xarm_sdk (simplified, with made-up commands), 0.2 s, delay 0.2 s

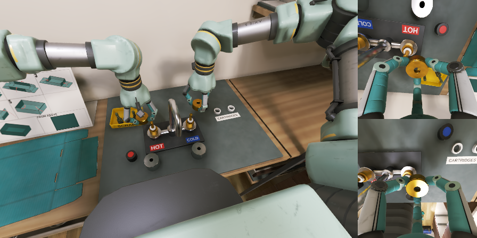R 471 -196 1048, 0 1 -100, -52 -85 -1, 38, tips 0 -27 146, 23 14 146, -24 14 146. L 460 30 1042, 0 1 -100, -60 80 0, 38, tips 0 26 145, 23 -14 146, -24 -14 146. Base. Head -14 51. Camera 101 -20 1447, 61 -16 -78, -25 -97 0
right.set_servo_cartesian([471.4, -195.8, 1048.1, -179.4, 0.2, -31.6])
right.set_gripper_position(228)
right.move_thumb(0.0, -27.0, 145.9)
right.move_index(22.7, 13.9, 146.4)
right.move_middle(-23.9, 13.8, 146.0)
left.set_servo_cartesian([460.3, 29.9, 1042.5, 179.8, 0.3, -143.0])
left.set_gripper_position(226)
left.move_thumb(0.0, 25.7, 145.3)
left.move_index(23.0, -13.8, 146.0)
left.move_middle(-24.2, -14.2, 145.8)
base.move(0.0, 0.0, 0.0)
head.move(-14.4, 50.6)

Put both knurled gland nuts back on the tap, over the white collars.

right.set_servo_cartesian([453.8, -160.5, 1023.3, -179.4, 0.2, -20.1])
right.set_gripper_position(139)
right.move_thumb(0.0, -1.4, 133.1)
right.move_index(-9.2, -6.2, 125.4)
right.move_middle(8.1, -4.2, 126.1)
left.set_servo_cartesian([454.5, -2.2, 1023.5, 179.9, 0.0, -133.4])
left.set_gripper_position(136)
left.move_thumb(0.0, 2.0, 133.2)
left.move_index(-9.2, 5.1, 125.2)
left.move_middle(7.1, 4.6, 126.2)
base.move(-0.1, 0.0, 0.0)
head.move(-14.3, 50.6)
